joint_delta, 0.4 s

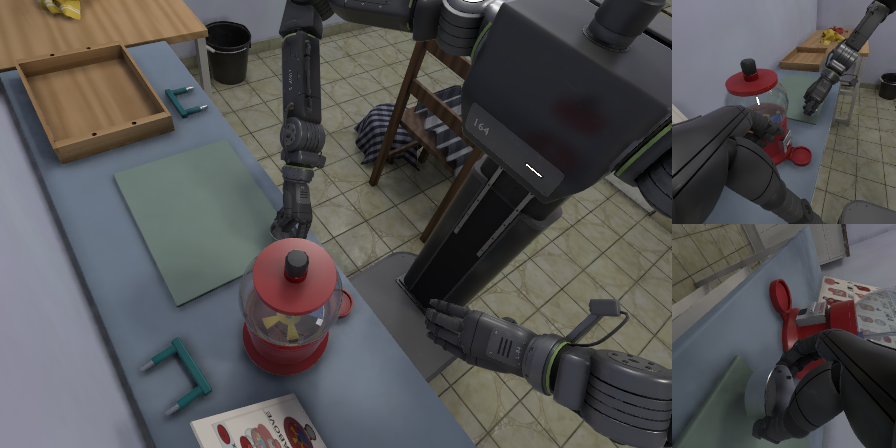R joints 73 67 -117 118 27 -15 -1, 427 -200 836, 47 -6 -88, 14 99 0, 50, tips 13 4 105, 21 66 105, 6 67 105, -8 34 51, -17 33 46. L joints 99 77 -109 125 127 -46 -9, 364 163 1041, -43 -38 -82, -65 76 0, 81, tips 13 10 103, 18 -89 104, 3 -90 105, -11 -90 102, -24 -88 86. Torso joints 762. Base. Camera 704 176 1528, -45 -39 -80, -80 59 16

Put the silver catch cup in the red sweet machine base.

R348410632591353306624485t500514499i499492499m500493499r500501497l500501498 L500499500499500500499500 B500500500
